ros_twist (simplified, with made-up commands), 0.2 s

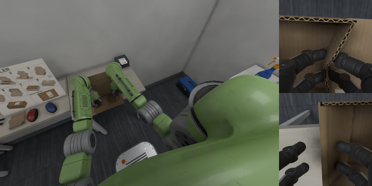R 553 -95 840, 10 0 -99, 4 100 0, 44, tips 18 -36 146, 18 24 146, -18 25 146, -18 -35 146. L 552 97 806, 1 0 -100, 2 100 0, 0, tips 18 8 146, 18 -5 144, -18 -3 143, -18 10 146. Base. Camera 95 -32 1472, 50 -26 -83, -46 -89 0

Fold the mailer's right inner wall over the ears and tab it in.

right_twist: {linear: {x: -0.005, y: -0.013, z: -0.054}, angular: {x: 0.00, y: 0.00, z: 0.00}}
right_gripper: {position: 0.041}
right_thumb: {thumb_x: 0.000, thumb_y: 0.015, thumb_z: 0.000}
right_index: {index_x: 0.000, index_y: 0.025, index_z: 0.000}
right_middle: {middle_x: 0.000, middle_y: -0.010, middle_z: 0.000}
right_ring: {ring_x: 0.000, ring_y: 0.014, ring_z: 0.000}
left_twist: {linear: {x: 0.003, y: -0.001, z: 0.010}, angular: {x: 0.00, y: 0.00, z: 0.00}}
left_gripper: {position: 0.000}
left_thumb: {thumb_x: 0.000, thumb_y: 0.000, thumb_z: 0.000}
left_index: {index_x: 0.000, index_y: 0.000, index_z: 0.000}
left_middle: {middle_x: 0.000, middle_y: 0.000, middle_z: 0.000}
left_ring: {ring_x: 0.000, ring_y: 0.000, ring_z: 0.000}
cmd_vel: {linear: {x: 0.000, y: 0.000}, angular: {z: 0.00}}
